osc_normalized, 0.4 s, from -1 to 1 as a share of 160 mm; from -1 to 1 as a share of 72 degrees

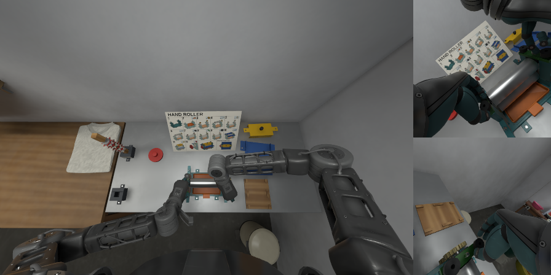R 223 -106 976, -1 0 -100, -88 -48 1, 27, tips 15 26 124, 24 68 126, 6 68 125, -10 40 66. L 224 105 975, 0 -1 -100, -99 15 -1, 27, tips 15 -26 124, 24 -67 125, 6 -68 126, -10 -40 66. Base. Head 0 69. Camera 216 0 1723, 36 0 -93, 0 -100 0

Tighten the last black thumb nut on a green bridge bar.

[0.004, 0.005, -0.025, -0.003, 0.006, 0.424, 0.44, 0.000, 0.000, 0.000, 0.000, 0.000, 0.000, 0.000, 0.000, 0.000, 0.000, 0.000, 0.000, 0.000, -0.003, -0.021, -0.001, -0.002, 0.423, 0.45, 0.000, 0.000, 0.000, 0.000, 0.000, 0.000, 0.000, 0.000, 0.000, 0.000, 0.000, 0.000, 0.000, 0.000, 0.000, 0.000, 0.000]
